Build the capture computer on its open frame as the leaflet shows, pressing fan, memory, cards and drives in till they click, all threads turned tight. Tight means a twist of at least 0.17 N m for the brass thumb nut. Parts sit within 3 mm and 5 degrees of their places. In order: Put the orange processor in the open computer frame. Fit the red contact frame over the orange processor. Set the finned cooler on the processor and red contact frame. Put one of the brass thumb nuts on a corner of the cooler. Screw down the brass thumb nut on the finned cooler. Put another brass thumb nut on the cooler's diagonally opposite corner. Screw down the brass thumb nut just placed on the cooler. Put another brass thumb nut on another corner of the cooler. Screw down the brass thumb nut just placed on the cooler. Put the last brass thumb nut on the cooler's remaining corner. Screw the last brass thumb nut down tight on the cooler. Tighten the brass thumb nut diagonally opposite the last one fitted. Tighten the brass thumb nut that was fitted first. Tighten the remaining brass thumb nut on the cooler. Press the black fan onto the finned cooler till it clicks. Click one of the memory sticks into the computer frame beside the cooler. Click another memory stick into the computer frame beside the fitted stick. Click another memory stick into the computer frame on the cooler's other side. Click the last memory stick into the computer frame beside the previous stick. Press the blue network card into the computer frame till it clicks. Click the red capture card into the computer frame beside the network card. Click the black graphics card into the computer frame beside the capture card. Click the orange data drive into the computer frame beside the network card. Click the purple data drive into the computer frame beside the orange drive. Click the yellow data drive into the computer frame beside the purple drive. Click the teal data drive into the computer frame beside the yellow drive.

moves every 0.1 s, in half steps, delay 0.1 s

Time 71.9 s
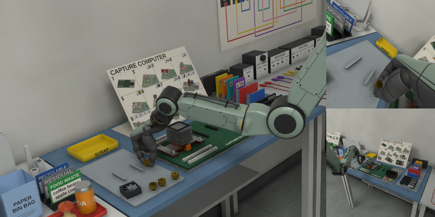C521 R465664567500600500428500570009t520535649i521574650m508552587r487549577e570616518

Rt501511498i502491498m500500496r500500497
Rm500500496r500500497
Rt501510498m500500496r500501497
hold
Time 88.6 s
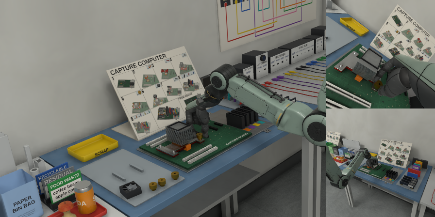C521 R512657595499600501442499581000t506542649i534568651m508554585r486550575e596625519

Rt512507497i493493496
Rt513508497i493493496
Rt513509497i493492496
Rt513510497i495490497
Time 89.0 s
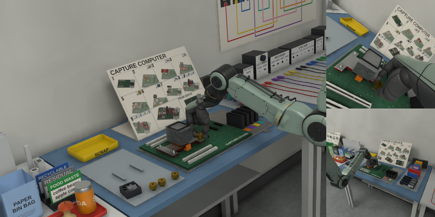C521 R512657595499600501442499581006t512538649i527573651m508554585r486550575e596625519

Rt511512497i497489497
Rt505500500i498500500
Rt502497500i499503500
Rt501496500i499504500
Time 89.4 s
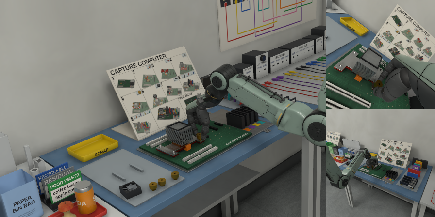C521 R513657595499600501442499581010t521536649i521575651m508554585r486550575e596625519

Rt498497500i501503500
Rt491499500i508501500
Rt485504500i514496500
Rt484508500i515492500
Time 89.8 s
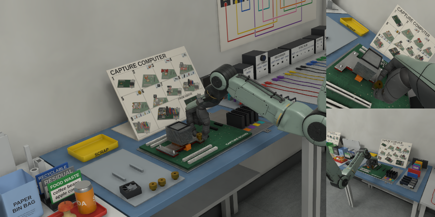C521 R512657595499600501442499581014t516532649i526578651m508554585r486550575e596625519

Rt490509499i509492499
Rt500510499i501491498
Rt507511499i495489497
Rt509511499i493489497
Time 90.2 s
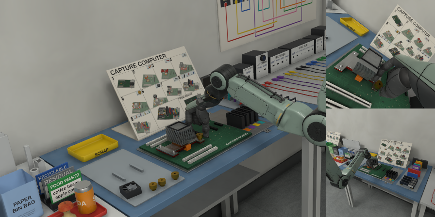C521 R512657595499600501442499581000t505543649i537568650m508554585r486550575e596625519

Rt510506500i495493499
Ri495494498
Rt511506499i495494497
Rt511507498i494493497
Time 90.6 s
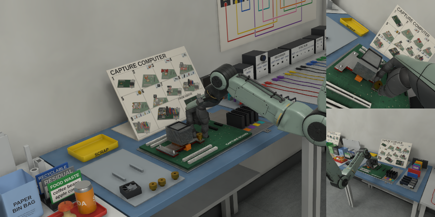C521 R512657595499600501442499581000t508542649i533569651m508554585r486550575e596625519

Rt512507497i494493496
Rt512508497i494492497
Rt512510497i494491497
Rt511511497
